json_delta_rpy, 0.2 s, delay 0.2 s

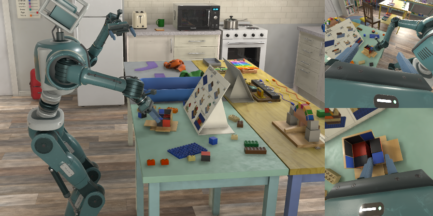R 498 -97 52, 61 -19 -77, -32 -95 -1, 34. L 372 236 437, 21 -91 -36, -98 -19 -9, 110. Base. Camera 82 -2049 797, 21 92 -32, 98 -22 1

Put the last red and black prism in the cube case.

{"right": {"position": {"x": -3.7, "y": 1.1, "z": 5.5}, "grip": 0.40}}
